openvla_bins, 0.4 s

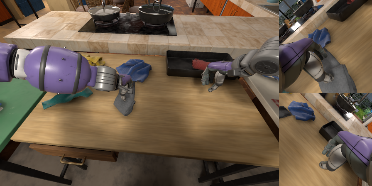R 278 -30 496, 0 66 75, -20 -73 65, 22, tips 15 28 124, 21 65 125, 4 65 125, -13 66 122. L -61 0 587, 2 61 79, -27 76 -59, 55, tips 15 -11 124, 21 -82 125, 4 -82 125, -13 -82 122. Base. Head 0 49. Camera 1305, 0 -66 -75

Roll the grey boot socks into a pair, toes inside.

128 128 128 128 128 128 60 128 128 128 128 128 128 128 128 128 128 128 128 127 132 115 147 145 138 147 128 128 128 128 128 128 128 128 128 128 128 128 128 128 128 128 128
